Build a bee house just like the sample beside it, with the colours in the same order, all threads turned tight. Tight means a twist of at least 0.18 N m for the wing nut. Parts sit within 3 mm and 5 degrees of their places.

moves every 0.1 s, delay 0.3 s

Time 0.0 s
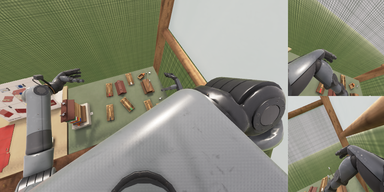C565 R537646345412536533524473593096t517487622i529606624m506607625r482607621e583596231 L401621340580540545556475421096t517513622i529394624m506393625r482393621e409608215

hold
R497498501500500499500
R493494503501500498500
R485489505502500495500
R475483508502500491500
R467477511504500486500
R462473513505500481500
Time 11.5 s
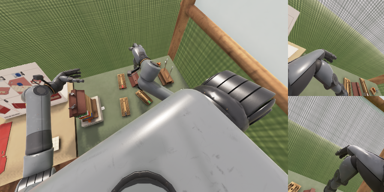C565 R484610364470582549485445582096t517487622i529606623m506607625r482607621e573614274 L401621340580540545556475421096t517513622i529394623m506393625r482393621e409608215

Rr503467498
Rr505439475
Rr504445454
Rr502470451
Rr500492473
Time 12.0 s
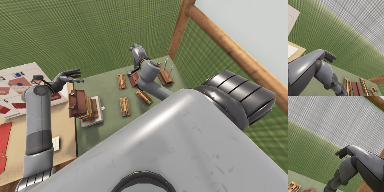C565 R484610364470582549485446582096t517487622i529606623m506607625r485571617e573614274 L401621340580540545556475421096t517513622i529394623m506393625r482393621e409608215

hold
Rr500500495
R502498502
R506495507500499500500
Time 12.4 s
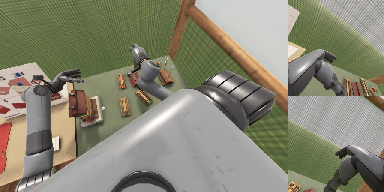C565 R484610364470582549485446582096t517487622i529606623m506607625r487540571e573614274 L401621340580540545556475421096t517513622i529394623m506393625r482393621e409608215

R513490515499498500500
R522484525498496499500
R531479531498492498500t500505501i500496501m500495500e533477527
R538476532497488497500t500510502i499490501m500489500e545463529
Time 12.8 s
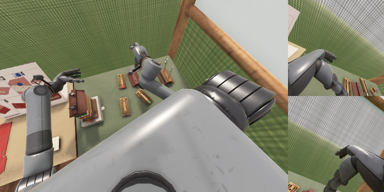C565 R487608367469582548483446583096t517487622i529606623m506607625r487541567e576613276 L401621340580540545556475421096t517513622i529394623m506393625r482393621e409608215

R543476529496486497500t500514502i499489501m500488500e551450524
R545478523495484496500t500512501i499490500m500489500e552438516
R543482517495483495500i500496500m500495500e548429509
R538486510496484496500i500497500m500496500e540423503
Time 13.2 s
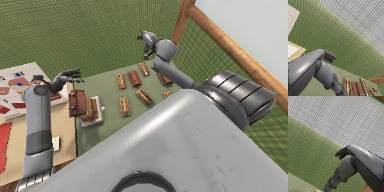C565 R503598380465586538467451581085t517495623i528596625m506597625r487541567e593598287 L401621340580540545556475421096t517513622i529394623m506393625r482393621e409608214

R533490505497485496500t500495499i500497500m500497500e528428499
R531492503497486496500t500497499i500499500m500499500e515448498
R533494501496485495500t500503500i500499500m500498500e505482497
R536497497496481493500t500515500i500495500m500494499r500500498e500507497
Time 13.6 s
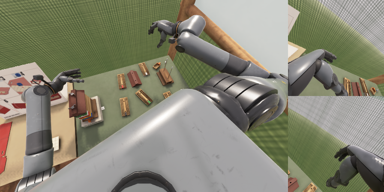C565 R518593385464590526447458574072t517503624i528592625m506591625r487541567e608574290 L401621340580540545556475421096t517513622i529394623m506393625r482393621e408608215

R538501490497478493500t500500499i500500499m500501500r500499500
R540505483497476492500t500498499i500501500m500502500
R540511477497474491500r500500501
R537517472498473490500t500498500
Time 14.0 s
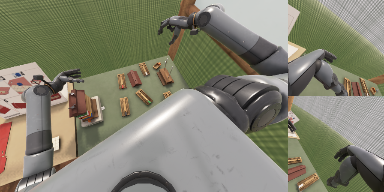C565 R533590384467593513427466559062t517508624i527588625m506587624r487541566e612562288 L401621340580540545556475421096t517513622i529394623m506393625r482393621e409608215

R533523468499474490500e501502494
R528528464499476491500e503499488
R523532462500477491500
R519537460501479492500
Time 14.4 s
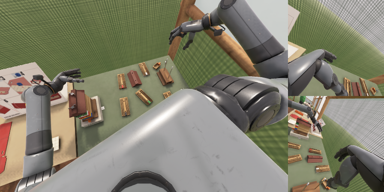C565 R550596373477597501406478527070t517503623i528590625m506590624r487540567e611567287 L401621340580540545556475421096t517513622i529394623m506393625r482393621e409608215

R513540459501481493500
R508543459501483493500 L500500500
R503544459501485494500e502501477
R499545461502487496500e501500478
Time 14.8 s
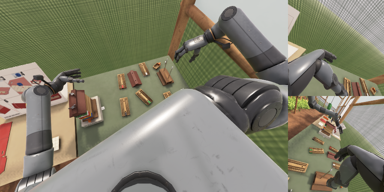C565 R560613354490599497401490491070t517503623i528590625m506590624r487540567e613569277 L401621340580540545556475421096t517513622i529394623m506393625r482393621e409608215

R495545462502489497500
R492545464501491497500
R490546465501494498500
R488546467501496499500
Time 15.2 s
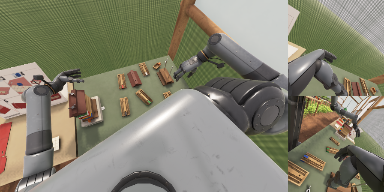C565 R561632337497600499404497471070t517503623i528590625m506590624r487540567e613570267 L401621340580540545556475421096t517513622i529394623m506393625r482393621e409608215

R487542471
R489537477
R492529484
R496518492
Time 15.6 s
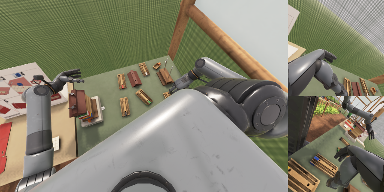C565 R557650325500600500406500465070t517503623i528590625m506590624r487540567e612572262 L401621340580540545556475421096t517513622i529394623m506393625r482393621e409608215

R498509497
R499503499
hold
hold
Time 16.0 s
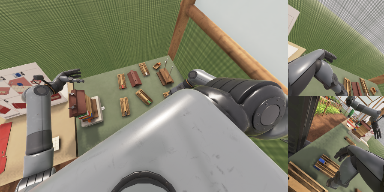C565 R554661319500600500406500465070t517503623i528590625m506590624r487540567e610576259 L401621340580540545556475421096t517513622i529394623m506393625r482393621e409608215

R497502499
R495506498t500502500i500498500m500498500e501500504
R494510497500499499500t500505500e500502505
R495513498t500502500
R497513499
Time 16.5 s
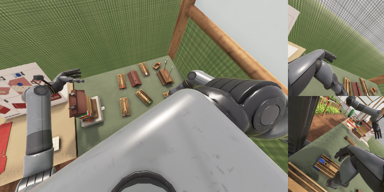C565 R553662319499600500406499465070t517503623i528590625m506590624r487540567e610576260 L401621340580540545556475421096t517513622i529394623m506393625r482393621e409608215

R500512499t500503500i500497500m500497500
R501509499t500505500i500495500m500495500
R500507500t500505500m500495500
Rt500505500i500495500m500495500
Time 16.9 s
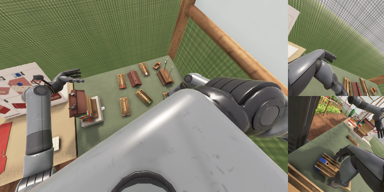C565 R551668318500600500407500464065t517506623i527588625m506588624r487540567e609579262 L401621340580540545556475421096t517513622i529394623m506393625r482393621e409608215

Rt500504500i500495500m500495500
Rt500499500i500499500m500500501
Rt500505500i500499500m500499500r500500499
Rt500511500i500497500m500497499r500500497
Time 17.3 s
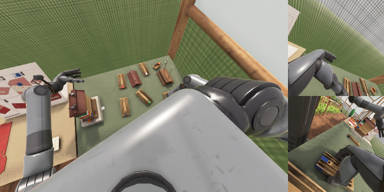C565 R551670318500600500407500464055t517511623i527582625m506582625r487540567e609580262 L401621340580540545556475421096t517513622i529394623m506393625r482393621e409608215

Rt501515499i500494500m500494499
Rt501513499m500494499r500500497
Rt501513499i499492500m500492499r500500497
Ri499492499r500500497
Rr500500497
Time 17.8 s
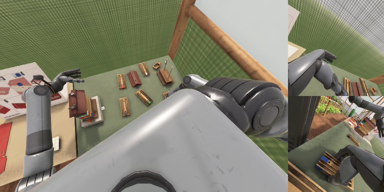C565 R551670318500600500407500464053t517513624i527583625m506583625r487540564e609580262 L401621340580540545556475421096t517513622i529394623m506393625r482393621e409608215

Rr500500497
R500497500
R500493500r500501498
R500485501
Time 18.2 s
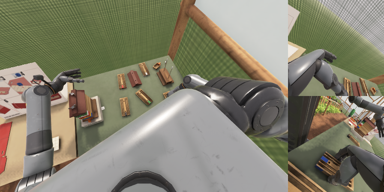C565 R551670318500600500407500464053t517512624i527582625m506582625r487540560e609580262 L401621340580540545556475421096t517513622i529394623m506393625r482393621e409608215

R500476502
R500466505i500494500r500501499
R499457508
R499451513
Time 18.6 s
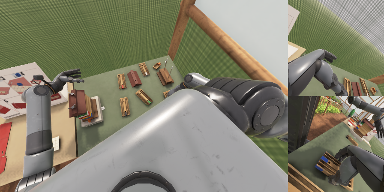C565 R551665318500600500407500464053t517512624i527582625m506582625r487541558e610578261 L401621340580540545556475421096t517513622i529394623m506393625r482393621e409608215

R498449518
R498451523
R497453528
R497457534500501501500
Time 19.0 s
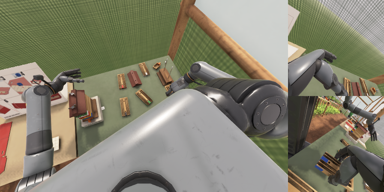C565 R551643324501600500407501464053t517512624i527582625m506582625r487542557e613571262 L401621340580540545556475421096t517513622i529394623m506393625r482393621e409608215

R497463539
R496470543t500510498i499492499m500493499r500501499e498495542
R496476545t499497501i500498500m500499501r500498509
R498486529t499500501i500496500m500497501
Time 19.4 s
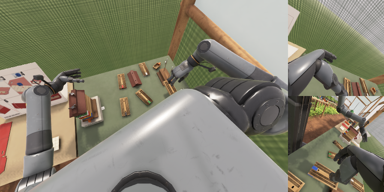C565 R549624338500600500406500465035t518524623i526576625m506575624r487542557e613570273 L401621340580540545556475421096t517513622i529394623m506393625r482393621e409608215

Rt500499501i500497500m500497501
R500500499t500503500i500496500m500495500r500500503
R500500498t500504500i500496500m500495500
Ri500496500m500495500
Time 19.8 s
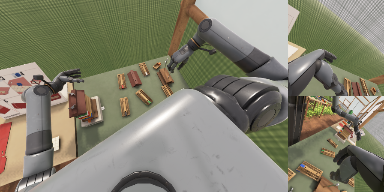C565 R548617350500600500406500465031t517525624i526572624m506572625r487540565e612568284 L401621340580540545556475421096t517513622i529394623m506393625r482393621e409608214

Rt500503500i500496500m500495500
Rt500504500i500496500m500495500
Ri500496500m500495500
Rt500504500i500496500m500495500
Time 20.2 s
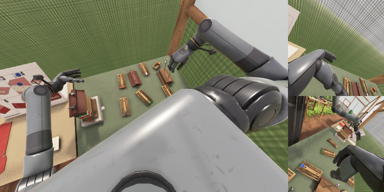C565 R548618350500600500406500465020t517529624i525566624m506565625r487540567e612568285 L401621340580540545556475421096t517513622i529394623m506393625r482393621e409608215

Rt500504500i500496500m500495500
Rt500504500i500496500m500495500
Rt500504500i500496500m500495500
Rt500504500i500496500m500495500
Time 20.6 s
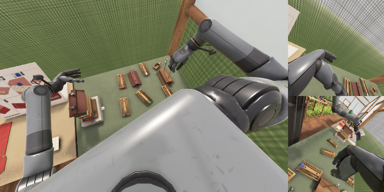C565 R548618350500600500406500465011t517533624i525562624m506560625r487540567e612568285 L401621340580540545556475421096t517513622i529394623m506393625r482393621e409608215

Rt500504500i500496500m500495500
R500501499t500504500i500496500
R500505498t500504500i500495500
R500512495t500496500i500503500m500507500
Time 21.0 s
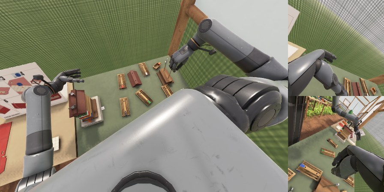C565 R548618350500600500406500465001t517538624i524557624m506554625r487540567e612568284 L401621340580540545556475421096t517513622i529394623m506393625r482393621e409608215

R501522491500499500500t500489500i501510500m500513500
R501531488500498500500t500484500i501515500m500517500
R501537486500498500500t500482500i502518500m500518500
R502540485500498500500t500481500i502518500m500518500
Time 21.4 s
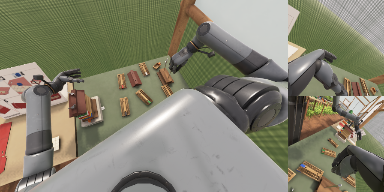C565 R548621348500600500406500465000t517538624i524555625m506555625r487540567e612569283 L401621340580540545556475421096t517513622i529394623m506393625r482393621e409608215

R502540485500497500500t500481500i502518500m500518500e500504493
R501540484t500483500i502516500m500516500
R501540485500498499500
R501538486501498500500
